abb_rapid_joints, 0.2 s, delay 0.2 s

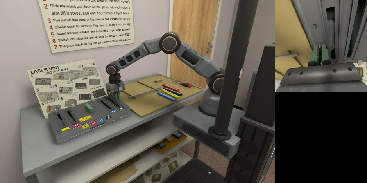R joints -40 46 74 0 60 -138, 490 358 73, 0 0 -100, 3 100 0, 8. Torso joints 496. Base. Camera -294 763 495, 74 -54 -40, -60 -80 -4
MoveAbsJ [-39.8,46.4,73.9,-0.1,59.7,-138.1], vmax, fine, tool0;
g_MoveTo 8.0;
Set_torso [495.8];
Set_base [0.0,0.0,0.0];

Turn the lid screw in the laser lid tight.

MoveAbsJ [-39.5,45.3,76.0,-0.1,58.8,-107.6], vmax, fine, tool0;
g_MoveTo 0.0;
